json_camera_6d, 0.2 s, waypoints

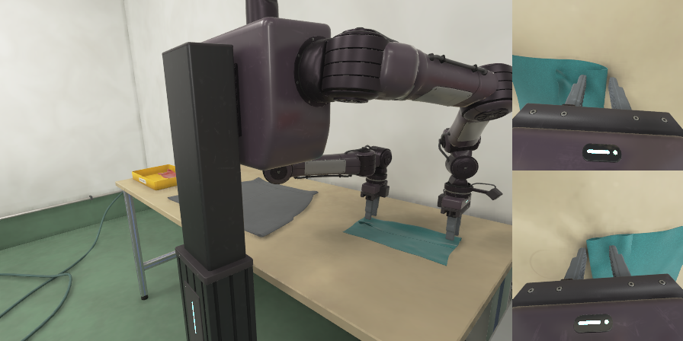R 586 188 913, 3 97 23, -73 18 -66, 36. L 408 154 1085, -2 96 28, 69 -19 70, 36. Base. Camera 455, -5 -97 -24
{"right": {"position": [0.586, 0.188, 0.913], "rotation": [0.683, 0.147, -0.716, -0.730, 0.176, -0.660], "gripper": 0.036}, "left": {"position": [0.408, 0.154, 1.085], "rotation": [-0.726, -0.202, 0.657, 0.687, -0.188, 0.702], "gripper": 0.036}, "base": [0.000, 0.000, 0.000]}

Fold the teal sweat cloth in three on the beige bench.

{"right": {"position": [0.587, 0.193, 0.914], "rotation": [0.683, 0.147, -0.716, -0.730, 0.176, -0.660], "gripper": 0.036}, "left": {"position": [0.408, 0.160, 1.087], "rotation": [-0.726, -0.202, 0.657, 0.688, -0.189, 0.701], "gripper": 0.036}, "base": [0.000, 0.000, 0.000]}
